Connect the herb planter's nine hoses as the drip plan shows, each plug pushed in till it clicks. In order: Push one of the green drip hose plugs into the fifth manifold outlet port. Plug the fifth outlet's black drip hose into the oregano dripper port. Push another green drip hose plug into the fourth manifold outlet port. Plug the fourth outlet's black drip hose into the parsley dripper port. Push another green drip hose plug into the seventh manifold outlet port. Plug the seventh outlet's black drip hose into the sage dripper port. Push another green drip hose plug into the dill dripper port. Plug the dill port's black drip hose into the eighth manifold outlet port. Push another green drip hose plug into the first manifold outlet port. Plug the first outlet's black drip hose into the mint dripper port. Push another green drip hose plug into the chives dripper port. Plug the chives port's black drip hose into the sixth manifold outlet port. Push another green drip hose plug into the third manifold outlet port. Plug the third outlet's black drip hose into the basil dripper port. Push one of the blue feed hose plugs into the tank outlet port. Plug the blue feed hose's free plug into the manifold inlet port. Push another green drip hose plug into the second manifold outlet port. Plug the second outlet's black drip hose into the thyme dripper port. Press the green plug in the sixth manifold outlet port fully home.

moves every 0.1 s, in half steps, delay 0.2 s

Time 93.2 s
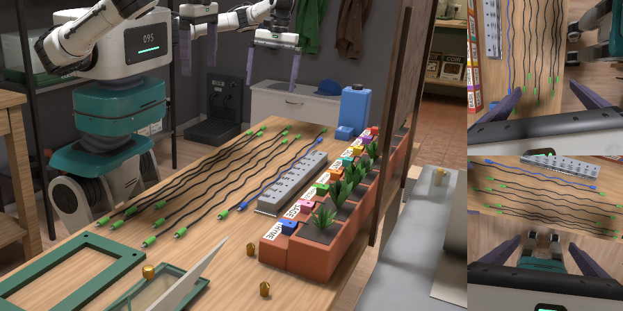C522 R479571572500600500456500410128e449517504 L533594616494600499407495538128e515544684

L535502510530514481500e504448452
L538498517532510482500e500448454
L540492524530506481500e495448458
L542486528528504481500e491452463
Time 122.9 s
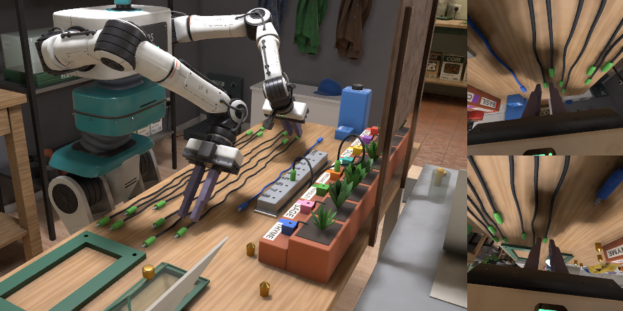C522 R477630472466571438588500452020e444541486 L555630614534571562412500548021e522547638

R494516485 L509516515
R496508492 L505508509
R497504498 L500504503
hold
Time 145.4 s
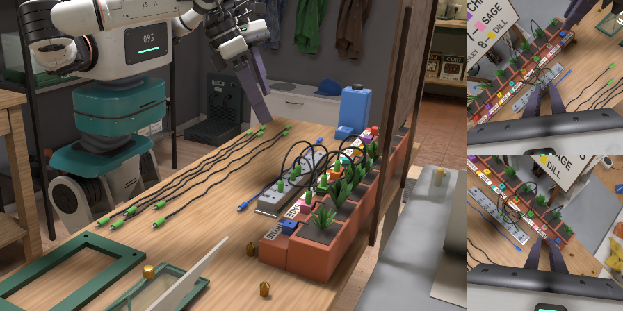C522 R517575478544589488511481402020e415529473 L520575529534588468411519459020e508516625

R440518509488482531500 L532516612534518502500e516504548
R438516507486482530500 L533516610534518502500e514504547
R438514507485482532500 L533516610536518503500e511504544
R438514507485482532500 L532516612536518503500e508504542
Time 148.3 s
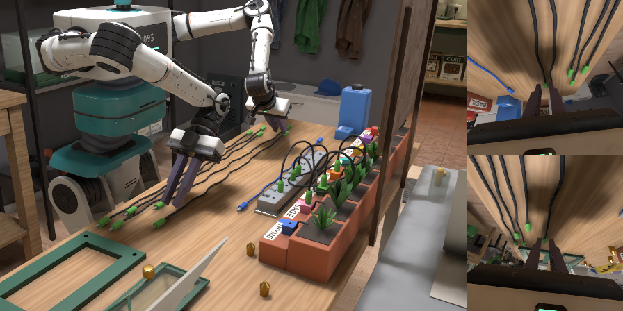C522 R466629483465571439587500450020e441541483 L544629620535571561413500549020e522540641

R486514479 L515514520
R490514484 L512514514
R495510491 L509508507
R498504496 L506504502
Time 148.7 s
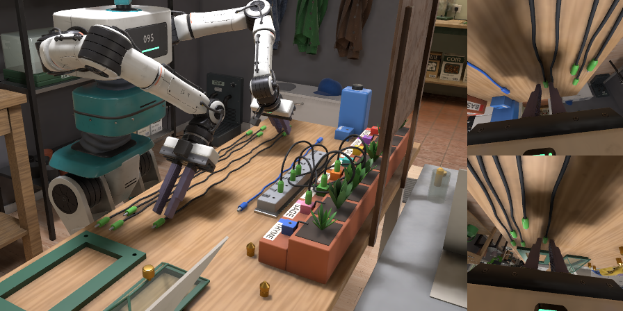C522 R463632478464571439586501450020e438542480 L547632624535571561413500549020e523541645

R500504497 L503504502
R498506496 L502506504
R497506495 L502506504
R497506495 L502506504
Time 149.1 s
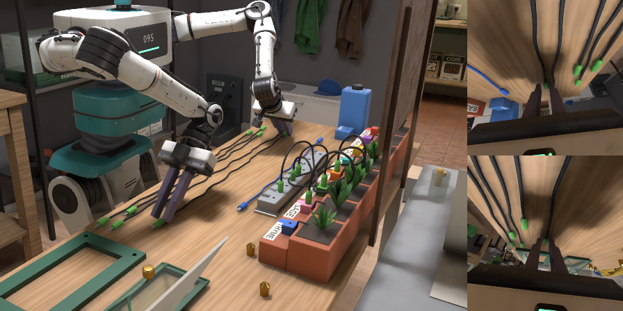C522 R462634477464571439586501450020e438543480 L549634626535571561413500549020e523542645

L502504504
hold
L500500500
R500500500500500500480 L500500500502500501480
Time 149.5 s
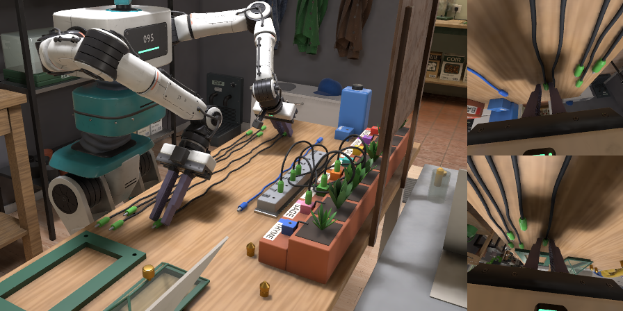C522 R462635476464571439586501450020e437544479 L549635627535571561413500549020e523543646

hold
hold
hold
hold
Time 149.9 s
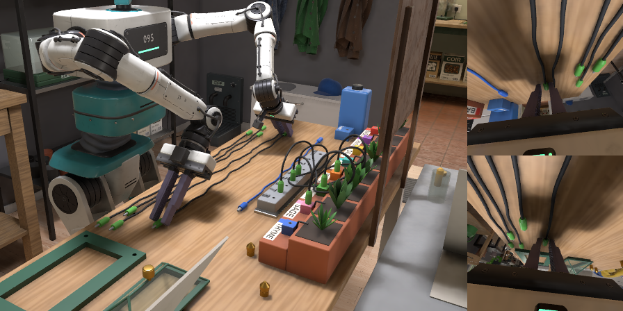C522 R462635476464571439586501450020e437544479 L549635627535571562413499549013e523543646

hold
hold
hold
R500492503500502497500 L498492499497498498500
R499480504502504494500 L496480499493496499500
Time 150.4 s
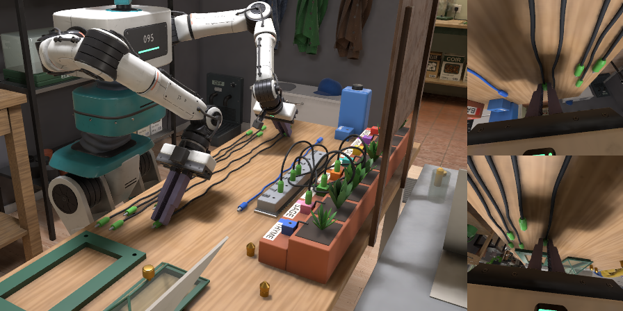C522 R462635476464571439586501450011e437544479 L549635627535571562413499549012e523543646

R497462508507506488500 L493462499487494500500
R497446510509510482500e454458481 L491446498481490498500e491458547
R497430513509514479500 L488432499477486497500e487450556
R499422514510516477500 L487422497473484499500
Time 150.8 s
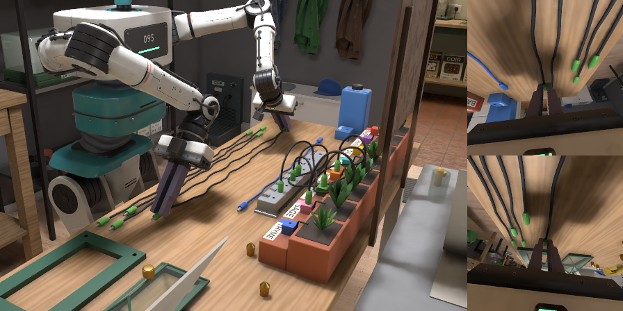C522 R461629477467575443584496447011e433541477 L548629626533575557411504546012e522540650

R502418514511518476500 L489416494473484499500
R507412513513518474500 L494412488473482499500
R514408514513516474500 L498410483471482498500
R520408513511516476500e453468501 L500408480471484498500e474466543
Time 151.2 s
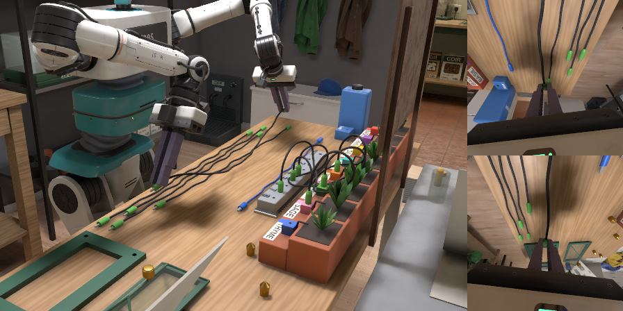C522 R462611480476585453576486436011e420532473 L546611625529585544407514534012e519530664

R526412513511518476500 L505410474471484498500
R532418515511518473500 L512418466471482498500
R542436518511516473500 L522436453471482498500
R551456522513516474500 L531456441471484498500
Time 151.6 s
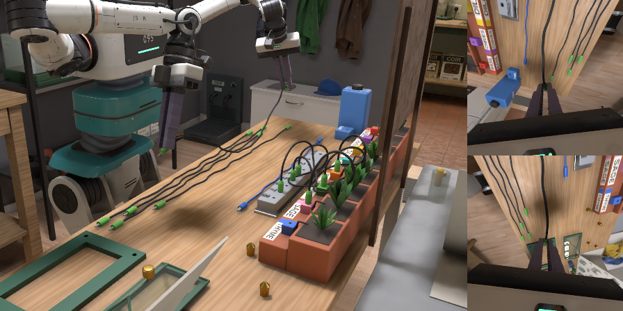C522 R466591484489593464563479425011e409525473 L546591620526593528404522517012e513523674

R563474527514518473500 L541474428470484496500
R570486527514518470500e512492504 L546486419470482496500e509500469
R572492528514516470500 L550492414468482495500e510500465
R572492531512516471500 L551492413468484495500e512508466
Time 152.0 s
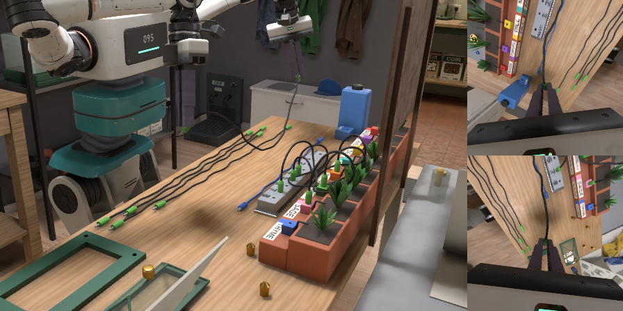C522 R478582489504596474547475416011e408523473 L554582606525596510403525499012e513522672

R573490530512518471500 L551492413467484497500e512512466
R573490530514518470500 L552490414467482497500e510512465
R572490528514516470500 L552490414468482495500e510512465
R569492526512516469500 L551492416468482495500e511516463
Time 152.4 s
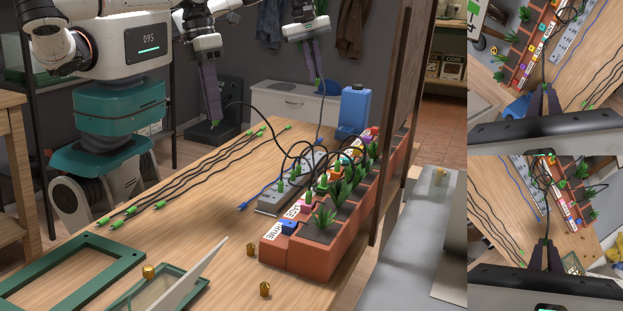C522 R496580497524595482528476407011e413522475 L566580585527596488406524477012e516523661

R565504521512516469500 L547500425468484495500e510520475
R557520515514516470500 L545512436467484494500e510524490
R549540503514518470500 L540528453467482494500
R539560493512518471500 L533542468467482497500
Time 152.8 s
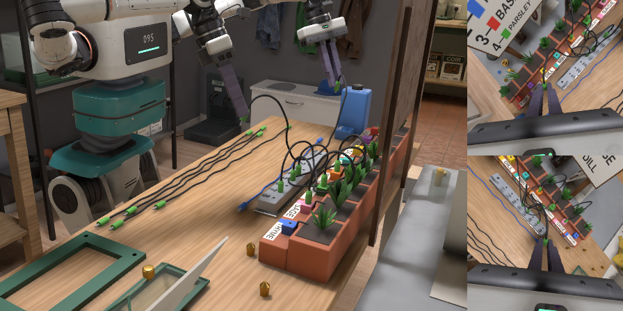C522 R509580501541590487513480403011e415523475 L576579570532591472410520462012e518526654

R533572488512516471500 L531552476467484497500
R530578485514516470500 L530556481470484496500
R527578485512516471500 L526556483470484496500
R525578484513516474500e497550488 L525554484471484498500
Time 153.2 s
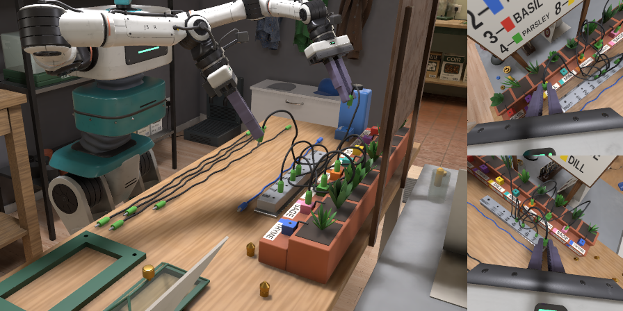C522 R518594499558581488496489401011e414531471 L583589563539581456416511446012e521534658

R524572489509512479500 L524554486477488497500
R521566489506508487500 L520554485484492498500e505528497
R517554491503504492500 L514548488491496498500e506518487
R512542494 L510540490497498500500e503516487
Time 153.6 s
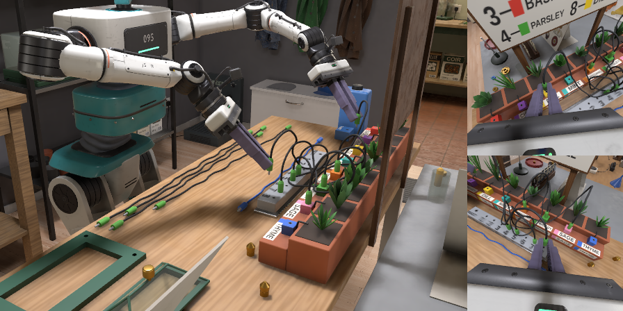C522 R524610497570571488485498401011e413543468 L589601559546571446423502437012e522543661

R507528498 L505528494e502516491
R504518501 L504516495
R503508500 L501508498
hold
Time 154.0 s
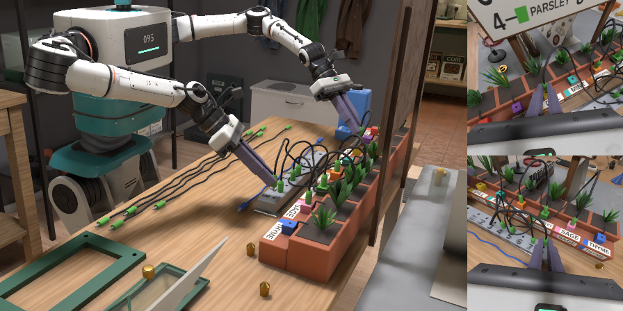C522 R526619496571569488484500401011e416549468 L591609557546569445424500435012e523547658

hold
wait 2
R500508500501502498500 L500506503498500499500
R499516502500502497500 L502514504497500498500
R500518500 L500520503497500498500
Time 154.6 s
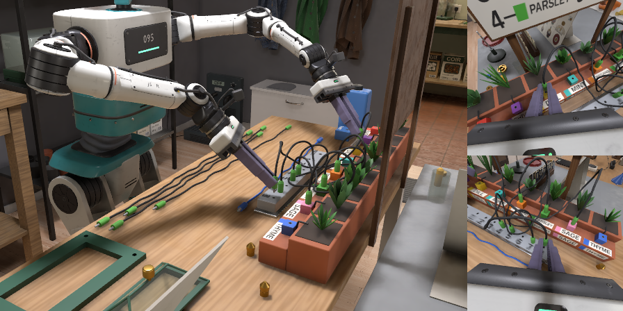C522 R526619496571569488484500401011e416549468 L591610557546569445424500435012e523547658

R500518500 L500518500
R500522500502500501500 L500522500502500501500
R498526499 L500526500503500502500
R497536500501500506500 L500536500505500504500
